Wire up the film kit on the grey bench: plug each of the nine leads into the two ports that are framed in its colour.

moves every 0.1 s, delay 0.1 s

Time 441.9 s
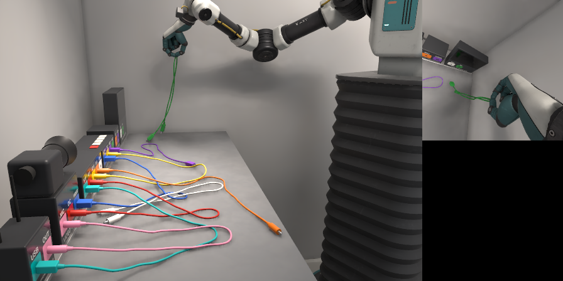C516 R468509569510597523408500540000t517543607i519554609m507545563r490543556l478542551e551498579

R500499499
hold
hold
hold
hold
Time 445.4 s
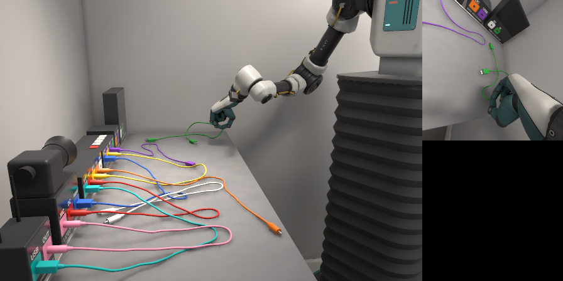C516 R512576554510597524408500540000t517543607i519554609m507545563r490543556l478542551e596531581

R513521502
R509517501
R507514501
R504509500
R503505500
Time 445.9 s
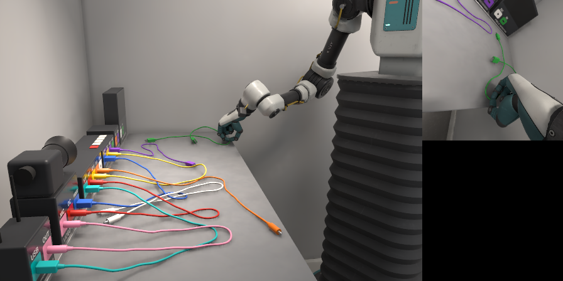C516 R518587556510597524408500540000t517543607i519554609m507545563r490543556l478542551e603533579

hold
hold
Rt507529470
hold
hold
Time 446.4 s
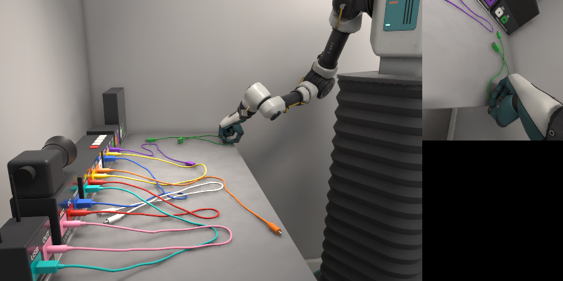C516 R518588556510597524408500540000t517543607i519554609m507545563r490543556l478542551e603533579

Ri509468469
R500500499t505521481i506476479m500499502r500499502l500499501
Rt502502493i502494493m499499506r500496504l500499503
Rt501488500i499510499m500497509r500498508l501498507
Rt500486500i498513500m500498508r500499507l501499505
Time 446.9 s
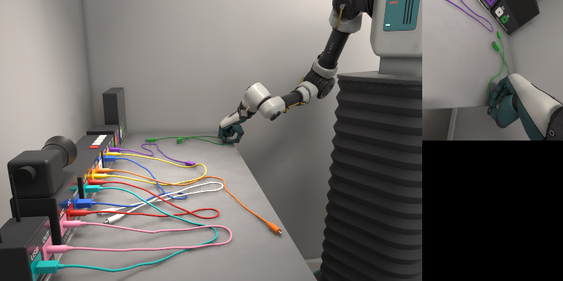C516 R518588556510597524408500540000t518540605i520554606m506543568r490540560l478540554e603533579

Rt499485502i497515502m500500506r500500505l500499502
Rt499493500i498506500l500500502
Rt500499500i500501500r500500502
R500498499i500498500r500500501
R500496499l500500501
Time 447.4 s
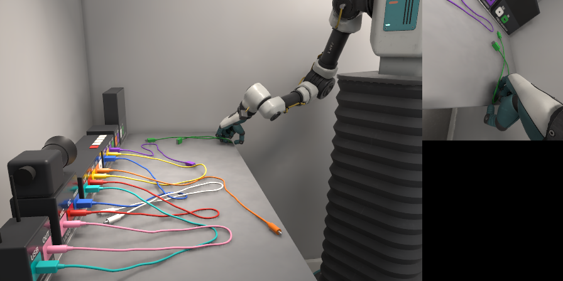C516 R518588556510597524408500540012t517528607i517567608m506543574r490540566l478540558e603533579

R500494499
R500489499
R500483499
R499475497499501500500
R497470493496501501500
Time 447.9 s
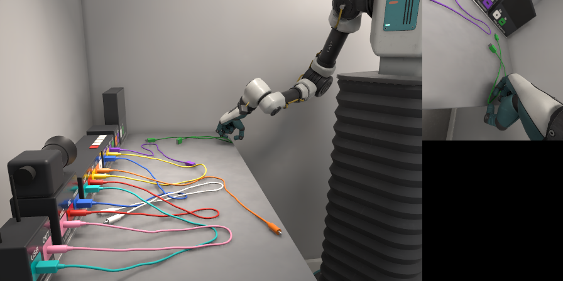C516 R518581555510597523409500541011t518528607i517566608m506543574r490540566l478540559e601530583

R491470483490500504500
R484472473483500507500
R478475463478500510500
R476479459475500511500
R480484466479500509500
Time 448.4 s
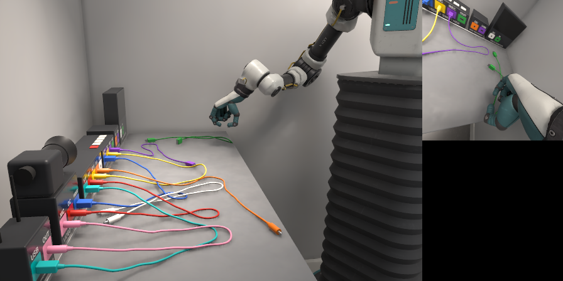C516 R508568539496600491409500541011t518528607i517566608m506543574r490540566l478540559e592522590

R487489477486500506500
R494494487493500503500
hold
hold
hold
hold
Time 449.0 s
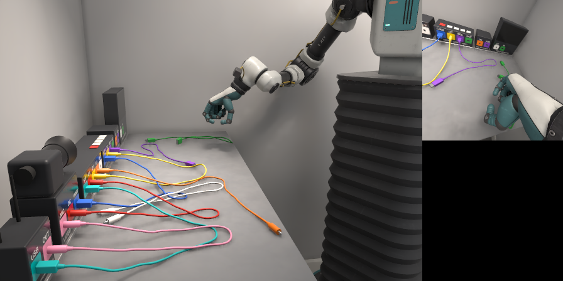C516 R505565533491597478409500541011t518528607i517566608m506543574r490540566l478540559e590521590

R500499499
R499500499
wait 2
R500499498
hold
R500499499
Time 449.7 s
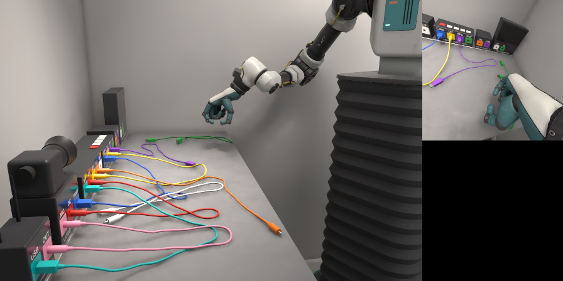C516 R504565533491597478409500541011t518528607i517566608m506543574r490540566l478540559e590522589

B506498500
B517495500
B528492501
B536490501
B542489501
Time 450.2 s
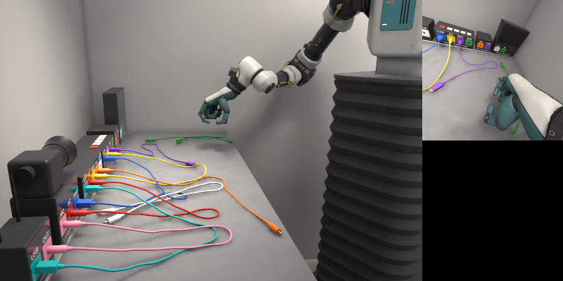C516 R496565530491597478409500541011t518528607i517566608m506543574r490540566l478540559e579522585

B544488501
B541489501
B535490501
B526493501
B515496500
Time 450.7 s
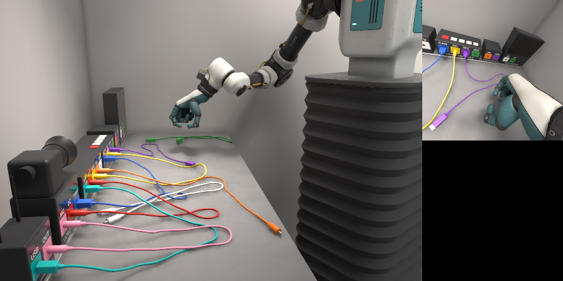C516 R474566520491597478408501540011t518528607i517566608m506543574r490540566l478540559e559522578

hold
hold
hold
hold
hold
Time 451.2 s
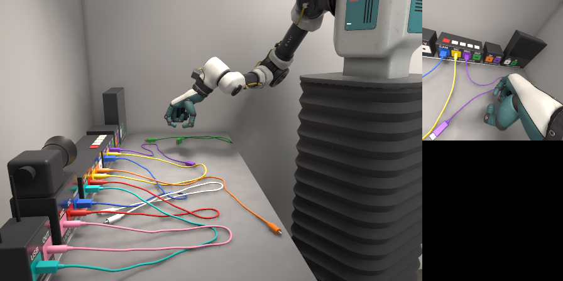C516 R473565520491597478408500540011t518528607i517566608m506543574r490540566l478540559e558522577

hold
hold
hold
hold
R494498506499504501500
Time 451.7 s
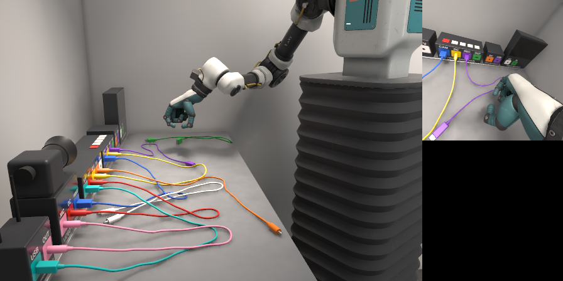C516 R473565520491597478408500540011t518528607i517566608m506543574r490540566l478540559e558522577

R485498514498509501500
R473499526496516502500
R464498536495522503500
R463498544495526505500
R467499548495529506500
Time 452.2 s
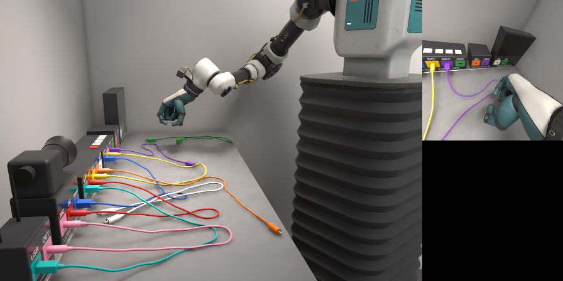C516 R459565533481595476423501563011t518528607i517566608m506543574r490540566l478540559e549511582

R479503550495530507500
R490508551496529507500
R498518548497527507500
R501526541498523506500
R502526527499516504500
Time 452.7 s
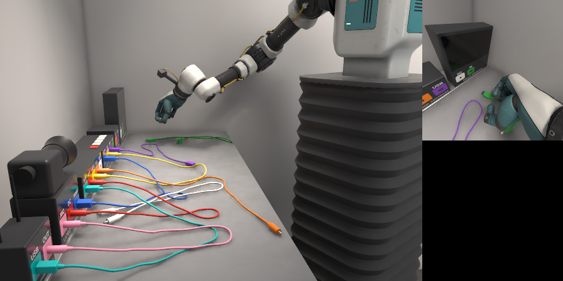C516 R450571560459590484464500593011t518528607i517566608m506543574r490540566l478540559e549512582

R501520514500509502500
R500511505500504501500
hold
R501498499
hold
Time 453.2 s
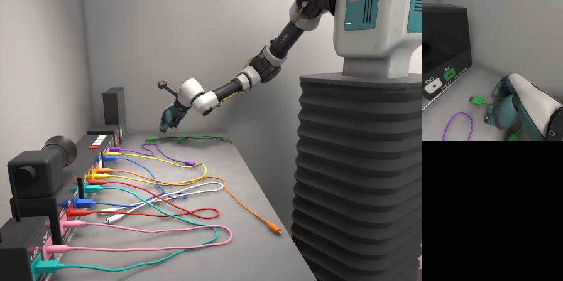C516 R450579566455588488476500597011t518528607i517566608m506543574r490540566l478540559e551518578

R500499499
R495504498501497500500
R491511498501495500500
R490518498500494500500
R491521498500494501500
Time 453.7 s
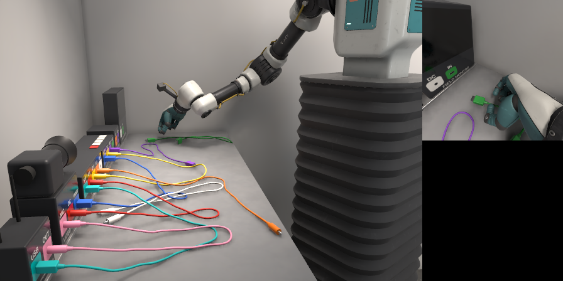C516 R448582566455588487471500596011t518528607i517566608m506543574r490540566l478540559e551522574

R495517498
R499509498t500504500i501495500
R501502499500500500500
Ri501495500
Rt499503500i500495500
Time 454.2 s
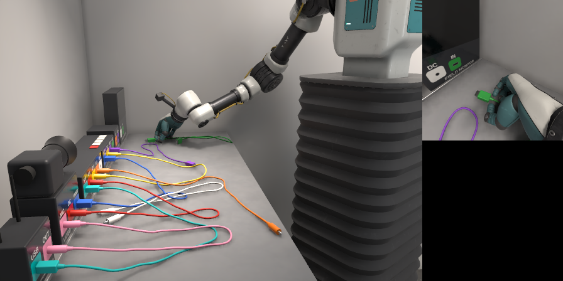C516 R446589566456588485467500594006t518531607i518562608m506543574r490540566l478540559e552525569

Ri500495500
Rt499502500i500495500
Rt500503500i501495500
Rt500503500i501495500
Rt500503500i501495499
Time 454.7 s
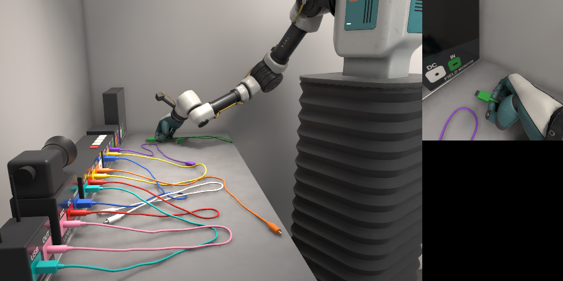C516 R446589566456588485467500594000t518535607i519555608m506543574r490540566l478540559e552525570

R500499499t500503500i500499500
Rt500504498i500495497m500500499r500500499l501500500
Rt501509494i502490493m500500497r500500497l501500498
Rt501514491i503485490
Rt501510495i502490494m500500497r500500497l501500497
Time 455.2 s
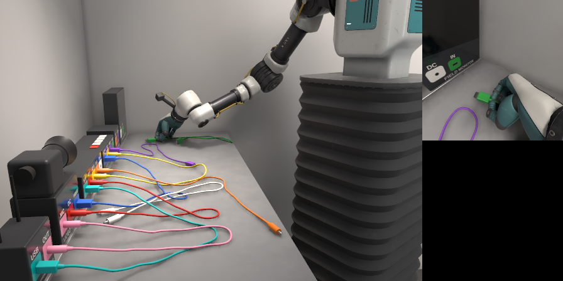C516 R446589566456588485467500594000t518537606i519552608m506543572r490540564l479540558e551526569

Rt500506498i501494497m500500497r500500497
Ri501494497m500500497l501500498
Rt501506497i501493496m500500497r500500497l500500498
R501497499m500500497l500500498
R501494499
